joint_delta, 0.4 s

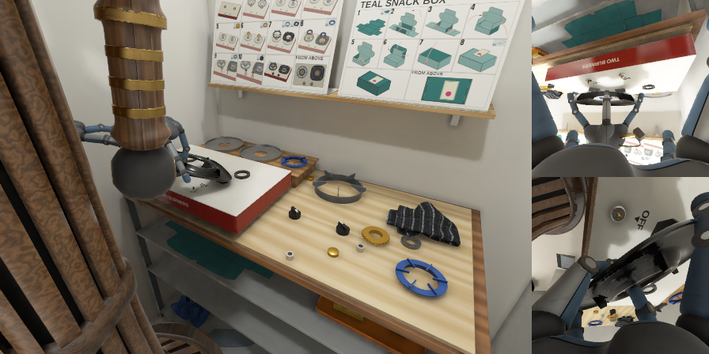R joints 12 -11 -43 117 -24 -108 77, 416 -69 966, 11 -23 -97, 58 -77 25, 0, tips 0 -8 177, 128 -2 171, 0 3 171, -124 -2 172. L joints -2 -47 1 139 31 -65 -97, 315 111 1009, 43 -47 -77, 14 88 -46, 195, tips 0 137 159, 138 0 162, 0 -138 161, -138 0 162. Torso joints 615. Base. Camera -374 -473 1362, 88 11 -47, 12 -99 -1

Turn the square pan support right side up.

R498501498506496493500500t500533471i491502505m500461462r507502503 Lt500489510i488500507m500513507r512500507 B500500500
